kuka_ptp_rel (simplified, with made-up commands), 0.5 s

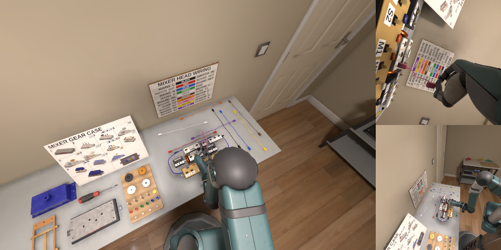R joints -90 64 127 -99 -68, 90 525 205, 56 79 -25, -73 62 29, 0, tips 15 44 107, 19 52 110, 7 45 63. Torso joints 813. Base. Head 82 58. Camera -51 241 931, 7 52 -85, 99 -14 0

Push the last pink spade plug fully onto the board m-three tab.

PTP_REL {A1 -3.18, A2 -9.34, A3 -8.66, A4 34.75, A5 28.49}
SET_thumb({thumb_x 2.1, thumb_y 9.0, thumb_z -10.5})
SET_index({index_x 2.1, index_y -7.9, index_z -10.6})
